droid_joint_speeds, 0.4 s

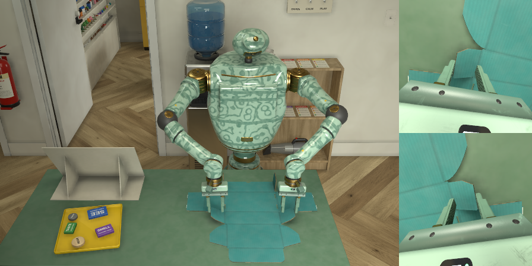R joints 83 29 -106 82 89 -68 81, 548 -154 824, 20 4 -98, 0 -100 -5, 46. L joints 90 28 -117 83 93 -60 79, 548 162 825, 21 -5 -98, 0 -100 5, 46. Torso joints 342. Base. Camera 1961 -135 2002, -87 -5 -49, -4 100 -3

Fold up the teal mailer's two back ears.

[0.07, 0.07, 0.08, 0.12, 0.10, -0.03, 0.01, 0.59, 0.07, 0.09, 0.09, 0.13, 0.08, -0.01, -0.01, 0.59, 0.000, 0.000, 0.000, 0.000]
